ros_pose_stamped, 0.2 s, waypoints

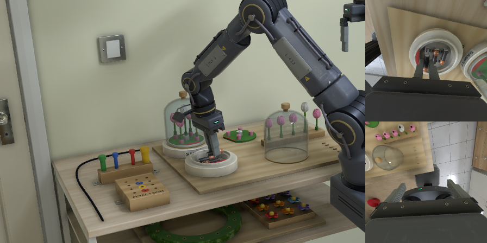R 377 -7 342, 0 0 -100, 0 -100 0, 110. L 419 447 76, 3 -18 -98, 98 21 -1, 13. Base. Camera -1097 894 673, 93 -22 -30, -25 -97 -7
right_pose: {position: {x: 0.3770, y: -0.0068, z: 0.3418}, orientation: {x: 1.000, y: 0.000, z: 0.000, w: 0.001}}
right_gripper: {position: 0.1100}
left_pose: {position: {x: 0.4188, y: 0.4470, z: 0.0757}, orientation: {x: 0.624, y: 0.776, z: -0.061, w: 0.068}}
left_gripper: {position: 0.0128}
base: {forward: 0.0000, left: 0.0000, turn_left: 0.000}

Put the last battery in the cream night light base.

right_pose: {position: {x: 0.3774, y: -0.0068, z: 0.3416}, orientation: {x: 1.000, y: 0.000, z: -0.001, w: 0.001}}
left_pose: {position: {x: 0.4188, y: 0.4470, z: 0.0711}, orientation: {x: 0.627, y: 0.774, z: -0.058, w: 0.065}}
left_gripper: {position: 0.0000}
base: {forward: -0.0001, left: 0.0001, turn_left: 0.000}
